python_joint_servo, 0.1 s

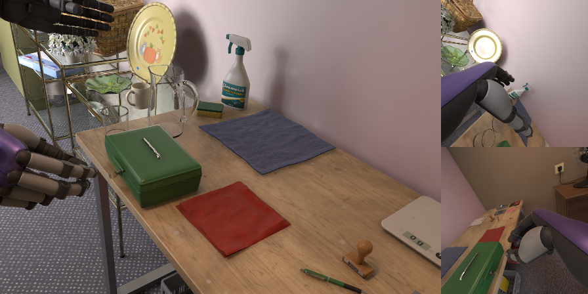R joints 29 -2 -57 116 -51 -112 123, 709 -38 117, 82 19 -55, 25 -97 4, 23, tips 27 55 218, 41 104 220, 11 105 220, -17 70 116, -37 68 104. L joints 20 27 1 143 4 -81 121, 756 434 357, 88 -45 -11, -42 -88 21, 168, tips 26 18 216, 37 -182 218, 7 -183 219, -22 -184 213, -49 -181 180. Torso joints 404. Camera 777 -761 610, 28 81 -51, 96 -28 8
right.servo_j([0.506, -0.027, -1.001, 2.030, -0.883, -1.955, 2.154])
right.gripper.move(0.023)
right.move_thumb(0.027, 0.055, 0.218)
right.move_index(0.041, 0.104, 0.220)
right.move_middle(0.011, 0.105, 0.220)
right.move_ring(-0.017, 0.070, 0.116)
right.move_little(-0.037, 0.068, 0.104)
left.servo_j([0.341, 0.477, 0.022, 2.489, 0.078, -1.421, 2.112])
left.gripper.move(0.168)
left.move_thumb(0.026, 0.018, 0.216)
left.move_index(0.037, -0.182, 0.218)
left.move_middle(0.007, -0.183, 0.219)
left.move_ring(-0.022, -0.184, 0.213)
left.move_little(-0.049, -0.181, 0.180)
torso.move(0.404)

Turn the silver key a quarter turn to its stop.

right.servo_j([0.562, -0.079, -1.068, 1.899, -0.851, -2.028, 2.214])
right.gripper.move(0.013)
right.move_thumb(0.027, 0.064, 0.215)
right.move_index(0.040, 0.098, 0.218)
right.move_middle(0.011, 0.099, 0.218)
right.move_ring(-0.017, 0.071, 0.112)
right.move_little(-0.037, 0.069, 0.100)
left.servo_j([0.336, 0.477, 0.025, 2.490, 0.081, -1.413, 2.112])
